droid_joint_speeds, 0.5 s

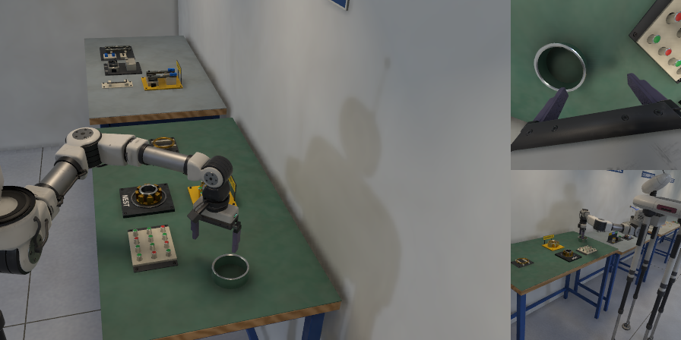R joints -69 95 88 107 85 91 93, 707 128 75, 0 1 -100, -76 65 0, 110. Torso joints 658. Base. Camera 445 -876 955, 29 80 -53, 95 -30 6

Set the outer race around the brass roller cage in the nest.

[0.29, -0.01, 0.05, -0.08, 0.03, -0.04, -0.23, 0.00, 0.000, 0.000, 0.000, 0.000]
